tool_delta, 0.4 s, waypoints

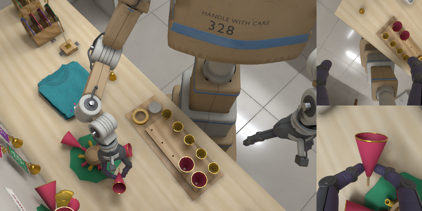R -122 1043 225, 14 89 -44, -98 6 -19, 14, tips 0 -16 146, 0 15 146. L 315 705 230, 0 100 0, -100 0 9, 126, tips 0 75 146, 0 -74 147. Base. Camera 1130, 2 90 43, 100 -2 0

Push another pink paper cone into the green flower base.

R491607505474474540486t500503499i500494498 L500500500500500500500
